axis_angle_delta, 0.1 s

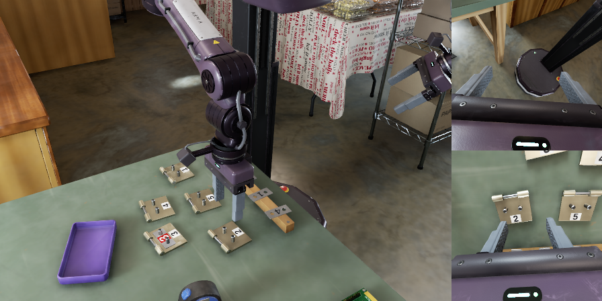R 451 -551 67, 0 -1 -100, -99 11 0, 62. L 469 -22 168, -61 -40 -68, -68 71 19, 110. Camera 974 -957 636, -66 51 -55, 61 79 0

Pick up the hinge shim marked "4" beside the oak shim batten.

right position: 2.0 4.6 0.2; rotation: 0.29 -0.02 -0.96 2.1
left position: -0.1 -0.1 0.1; rotation: -0.16 0.69 0.71 9.2
